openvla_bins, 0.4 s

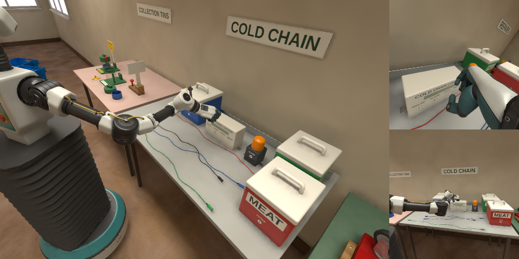R 97 -59 1080, 28 52 81, 96 -6 -29, 14, tips 17 26 107, 17 68 108, 6 43 74, -10 40 67, -22 39 60. Base. Camera 771, 4 -80 -60

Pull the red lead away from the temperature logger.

97 150 184 132 96 145 38 128 128 128 128 128 128 128 128 128 128 128 128 128 128 128 128 128 128
